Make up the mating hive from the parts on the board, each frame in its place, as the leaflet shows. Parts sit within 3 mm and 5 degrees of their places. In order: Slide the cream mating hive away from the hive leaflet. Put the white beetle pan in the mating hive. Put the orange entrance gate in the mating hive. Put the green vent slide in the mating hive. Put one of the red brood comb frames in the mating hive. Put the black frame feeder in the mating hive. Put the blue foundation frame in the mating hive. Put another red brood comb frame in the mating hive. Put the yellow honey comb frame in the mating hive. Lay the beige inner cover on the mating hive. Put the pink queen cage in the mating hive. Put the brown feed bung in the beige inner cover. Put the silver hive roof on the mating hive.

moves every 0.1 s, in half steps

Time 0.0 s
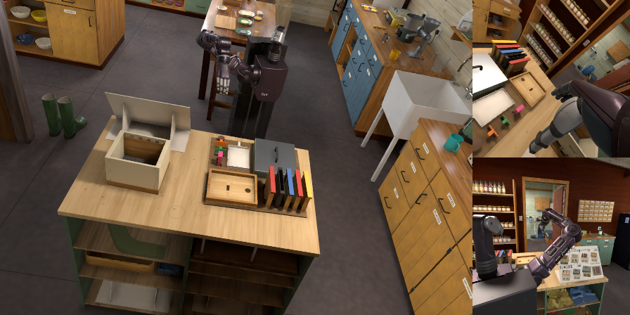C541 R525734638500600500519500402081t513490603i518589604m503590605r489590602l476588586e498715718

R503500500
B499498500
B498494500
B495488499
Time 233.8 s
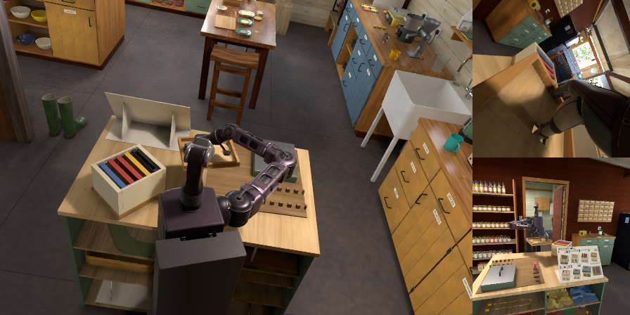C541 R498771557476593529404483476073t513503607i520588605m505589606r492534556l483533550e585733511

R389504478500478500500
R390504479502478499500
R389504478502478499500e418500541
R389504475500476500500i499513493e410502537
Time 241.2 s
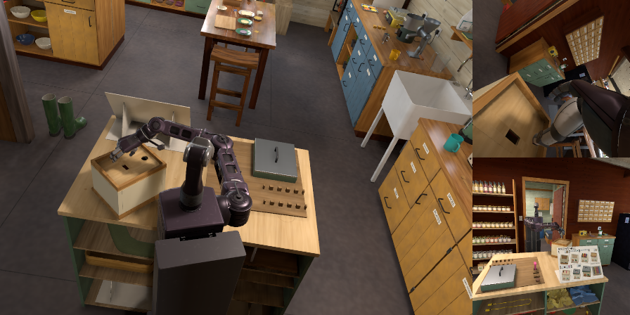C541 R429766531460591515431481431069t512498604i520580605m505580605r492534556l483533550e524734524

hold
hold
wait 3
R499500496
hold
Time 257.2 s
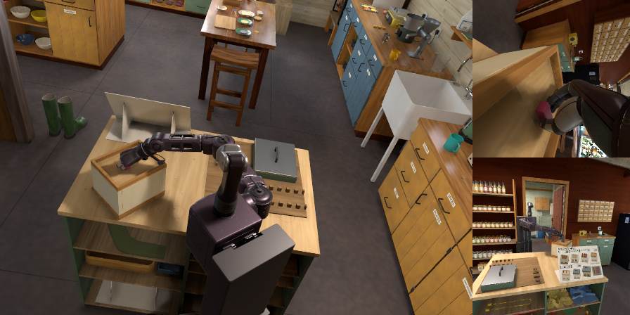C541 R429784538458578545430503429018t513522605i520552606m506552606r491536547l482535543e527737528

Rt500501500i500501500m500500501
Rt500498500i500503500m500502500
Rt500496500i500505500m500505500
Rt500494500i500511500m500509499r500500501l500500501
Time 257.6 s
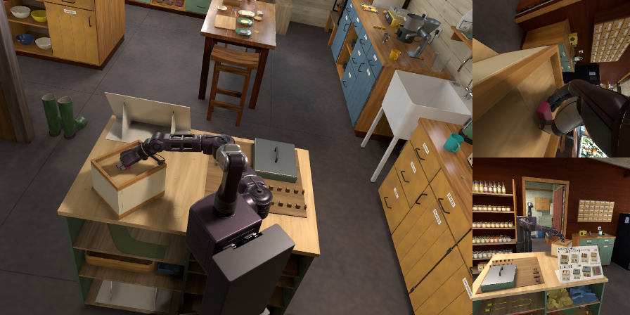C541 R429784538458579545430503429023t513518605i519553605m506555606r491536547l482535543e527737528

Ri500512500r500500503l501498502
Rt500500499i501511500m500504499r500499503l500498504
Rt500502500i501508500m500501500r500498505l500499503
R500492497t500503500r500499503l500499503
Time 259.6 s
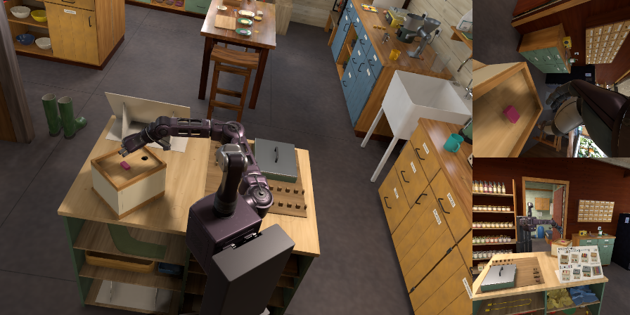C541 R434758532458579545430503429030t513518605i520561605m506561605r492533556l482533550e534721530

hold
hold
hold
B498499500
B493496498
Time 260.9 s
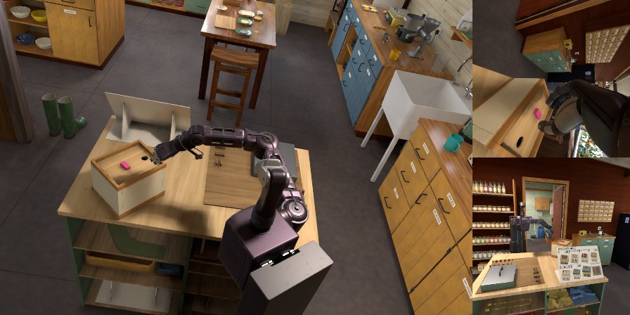C541 R470758525460579547427503432030t513518605i520561605m506561605r492533556l482533550e569720518

B440461484
B440460484
B438459483
B438459483
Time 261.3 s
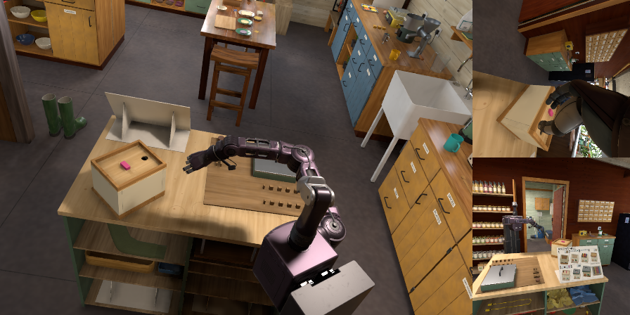C541 R503758517462579549423503436030t513518605i520561605m506561605r492533556l482533550e602721505

B439460483
B441461484
B443463484
B447465485
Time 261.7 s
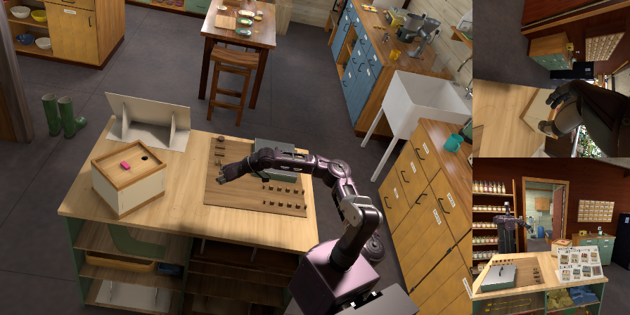C541 R532758509464579551421503439030t513518605i520561605m506561605r492533556l482533550e633721491

B451467487
B457471489
B463475490
B470480491
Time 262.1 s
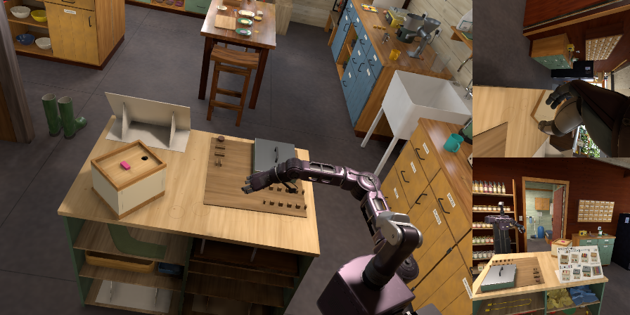C541 R559758499466579552418503442030t513518605i520561605m506561605r492533556l482533550e656721480

B477484493
B484489496
B492495498
R496502501 B497498500
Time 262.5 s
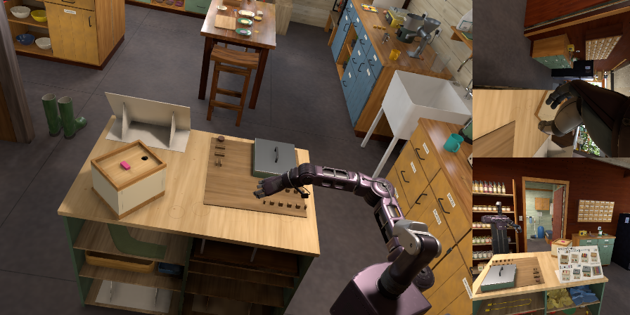C541 R569758496467578552418503443030t513518605i520561605m506561605r492533556l482533550e665721475

B501497501
B502494503
B502490504
B502487506
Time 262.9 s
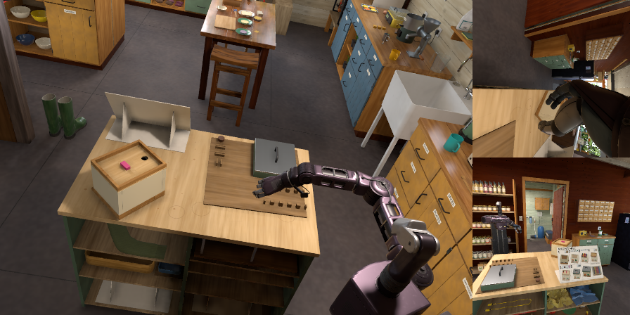C541 R568758497467579552418504443030t513518605i520561605m506561605r492533556l482533550e666721477

B503483507
B504480509
B504477510
B505474512
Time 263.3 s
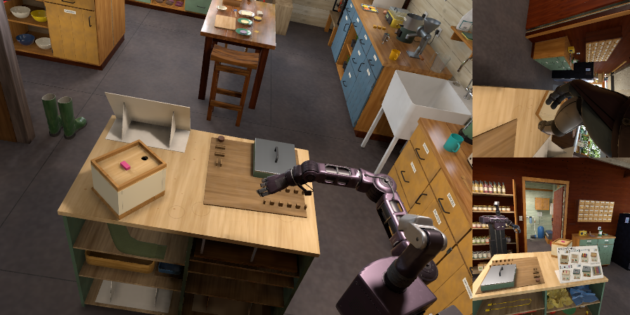C541 R572758500466579551419503441030t513518605i520561605m506561605r492533556l482533550e670721482

B506471513
B507467514
B507465515
B507462517
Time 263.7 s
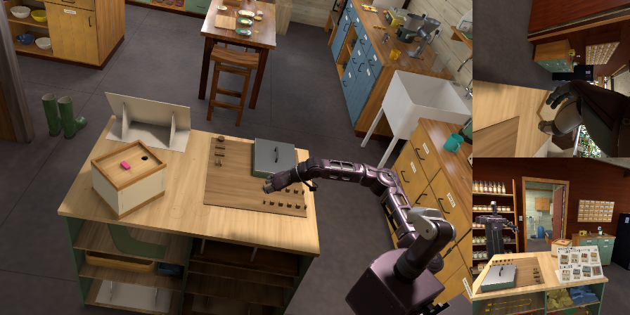C541 R578758505464579550422504438030t513518605i520561605m506561605r492533556l482533550e676721491

B508459518
B509456520
B509454521
B510452522
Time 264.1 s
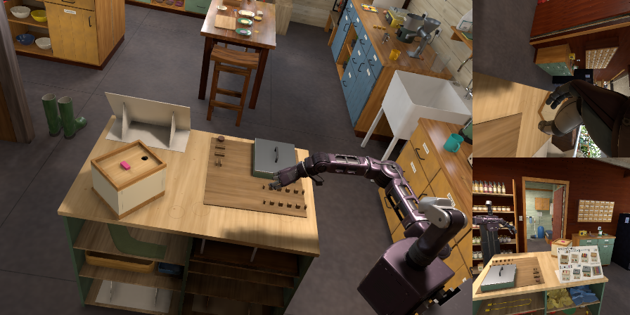C541 R585758512461579548425503434030t513518605i520561605m506561605r492533556l482533550e683721503

B510448523
B511447523
B511444524
B512441526
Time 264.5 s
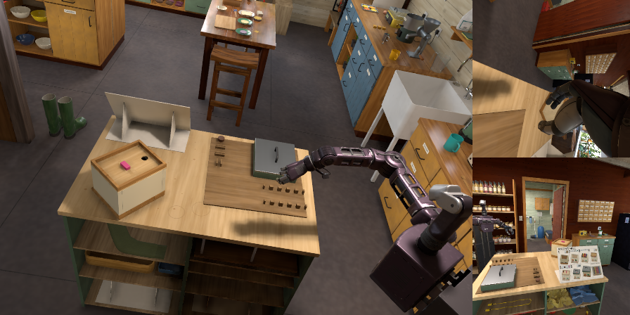C541 R593758520458579545430503429030t513518605i520561605m506561605r492533556l482533550e692721519

B512440527
B513439527
B513437528
B514435529
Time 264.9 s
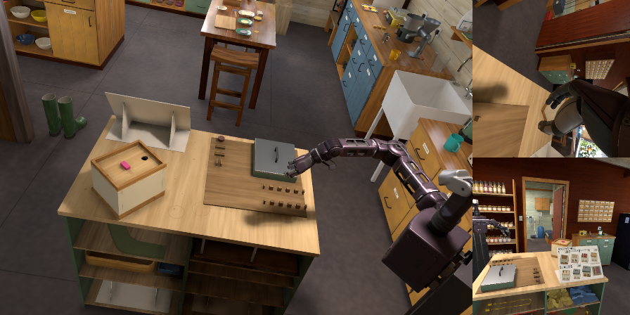C541 R602758532454579542436503423030t513518605i520561605m506561605r492533556l482533550e701721538

B514434530
B515432530
B514431530
B515430531
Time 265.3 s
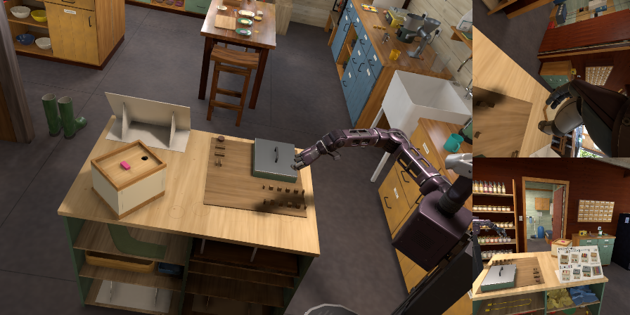C541 R610758545451579538443503418030t513518605i520561605m506561605r492533556l482533550e708721559

B515430532
B515429532
B515428532
B516427532
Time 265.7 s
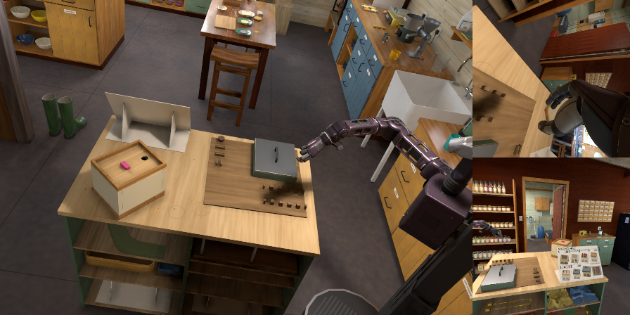C541 R618758559448579533451504413030t513518605i520561605m506561605r492533556l482533550e714721583

B516427532
B515427532
B515426533
B515427533
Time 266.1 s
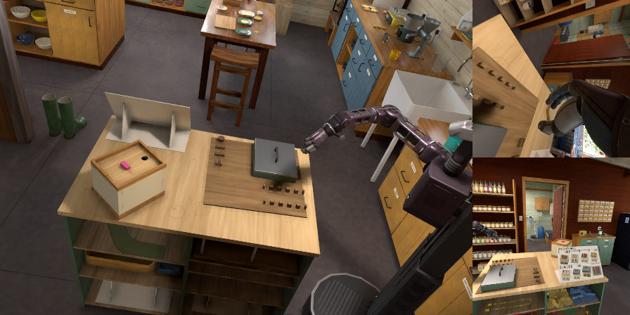C541 R624758575445579528459503409030t513518605i520561605m506561605r492533556l482533550e718721607

B515428532
B515428532
B516429532
B515430531
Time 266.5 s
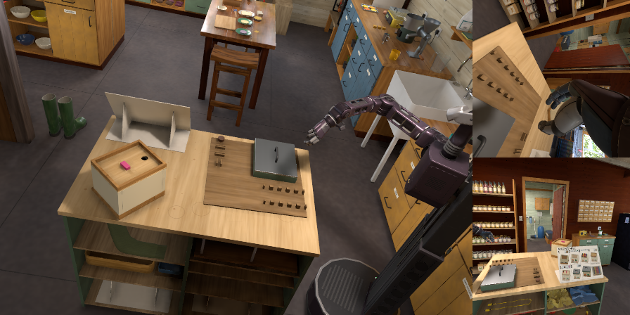C541 R629758591443579523467503406030t513518605i520561605m506561605r492533556l482533550e719721632

B515431530
B514431531
B514432530
B514434529
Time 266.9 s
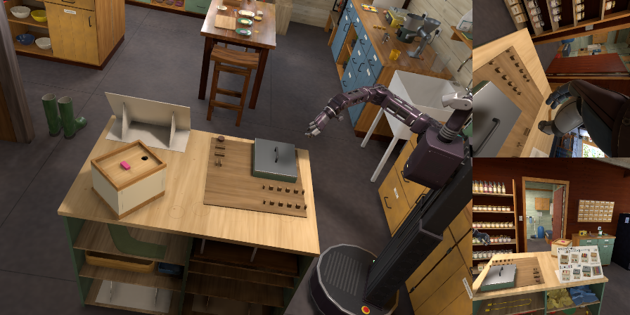C541 R633758606441579517476503403030t513518605i520561605m506561605r492533556l482533550e719721655

B514435529
B513438528
B512440527
B512441526
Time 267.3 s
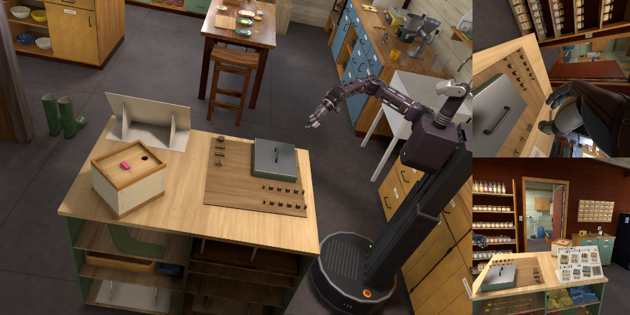C541 R634758621440579513484503401030t513518605i520561605m506561605r492533556l482533550e717721676

B512443525
B511446524
B511448523
B510450522
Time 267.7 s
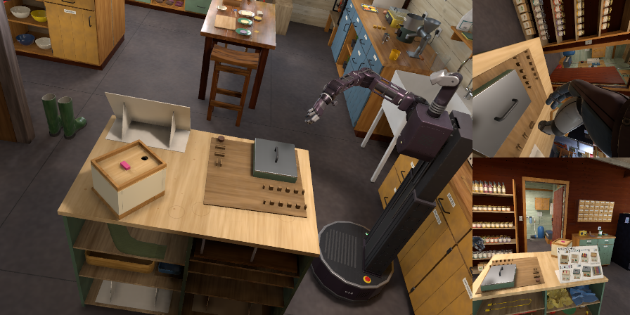C541 R635758633439579508491503400030t513518605i520561605m506561605r492533556l482533550e713721694

B510453521
B509454520
B508457519
B507461518
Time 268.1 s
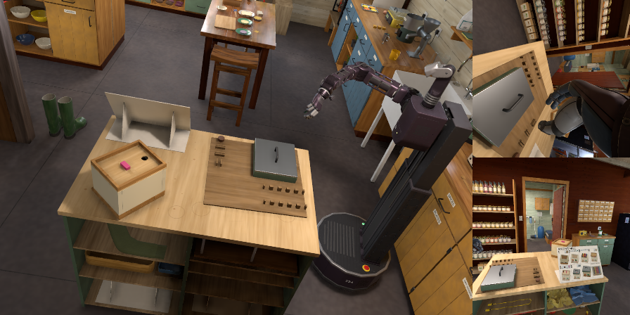C541 R635758643439579505496503400030t513518605i520561605m506561605r492533556l482533550e709721709

B507464516
B507467515
B506470513
B505473512
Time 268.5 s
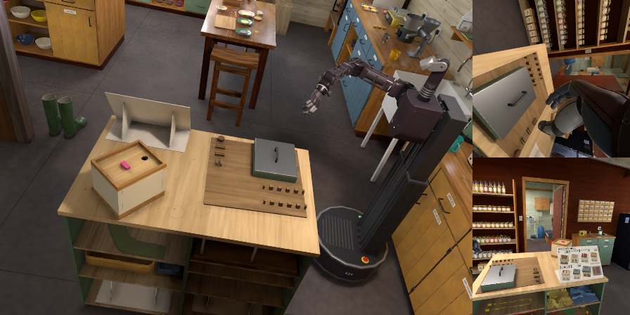C541 R634758652438579502501503400030t513518605i520561605m506561605r492533556l482533550e706721720

B505475511
B504478510
B503482508
B503486506
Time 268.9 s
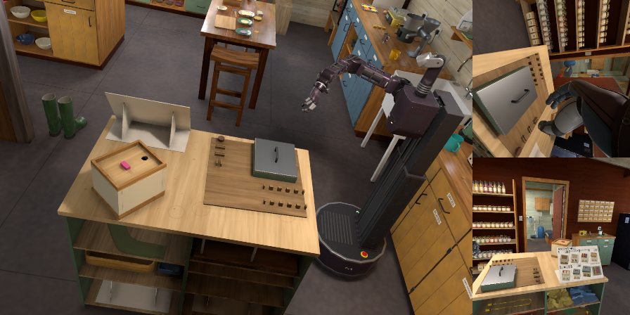C541 R634758657438579500504503400030t513518605i520561605m506561605r492533556l482533550e703721727

B503489505
B502492503
B500495502
B500497502
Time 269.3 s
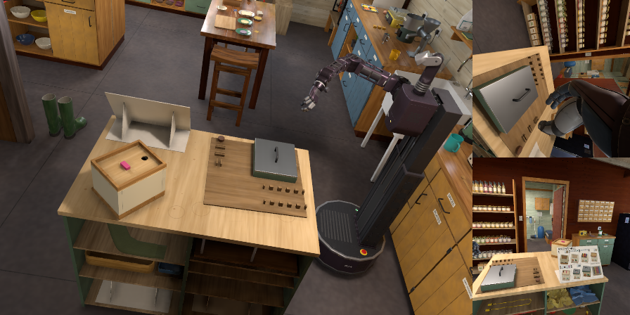C541 R633758659438579500505503400030t513518605i520561605m506561605r492533556l482533550e702721730

B502496505
B505491510
B507485517
B510479523
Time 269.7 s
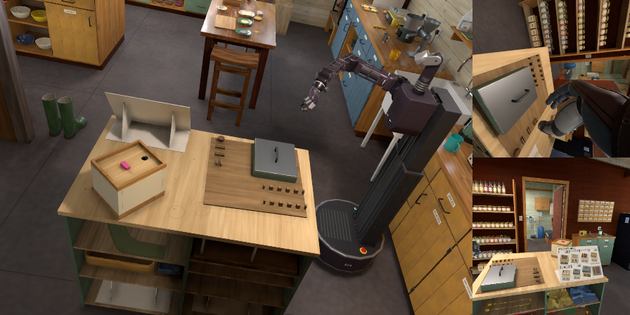C541 R632758658438579498508504400030t513518605i520561605m506561605r492533556l482533550e699721732

B513473529
B516467535
B519463541
B521458547
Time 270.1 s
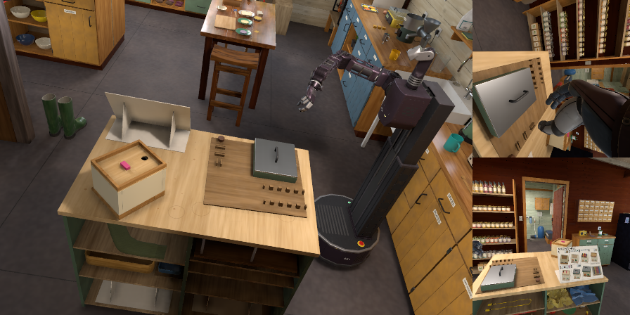C541 R628758657439579492517504402030t513518605i520561605m506561605r492533556l482533550e687721736

B524453551
B526449556
B528446560
B530442564
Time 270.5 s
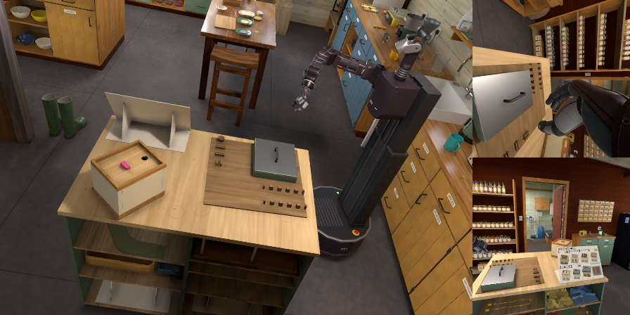C541 R622758654440579484530503405030t513518605i520561605m506561605r492533556l482533550e667721742

B532440567
B534437571
B535435573
B535434573
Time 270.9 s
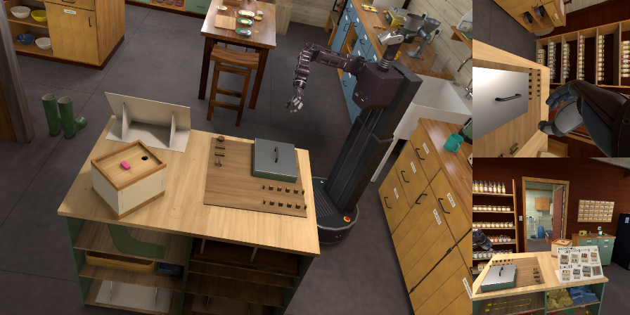C541 R613758648445579471551503414030t513518605i520561605m506561605r492533556l482533550e641721743

B536433575
B537432577
B537432576
B536433575
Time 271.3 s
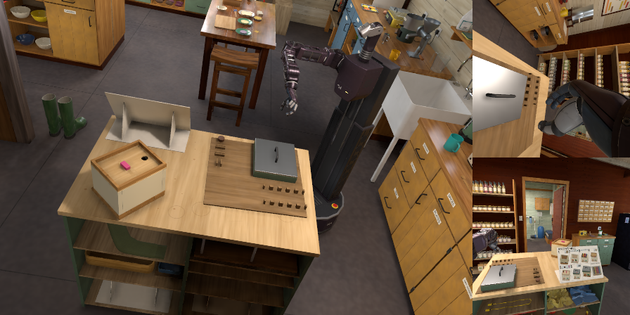C541 R606758641453579460568503427030t513518605i520561605m506561605r492533556l482533550e612721739

B535433574
B534435572
B534437571
B533439569
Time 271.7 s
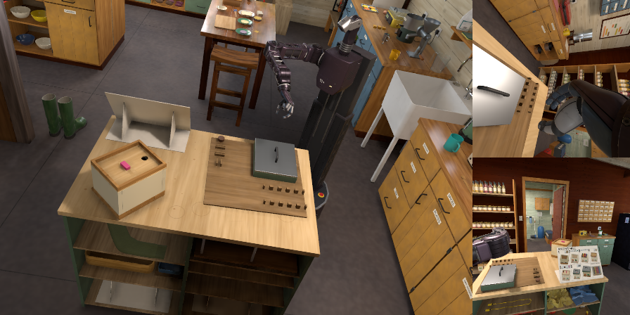C541 R601758633461579452580503441030t513518605i520561605m506561605r492533556l482533550e586721729

B531442565
B529445561
B527448557
B524452552
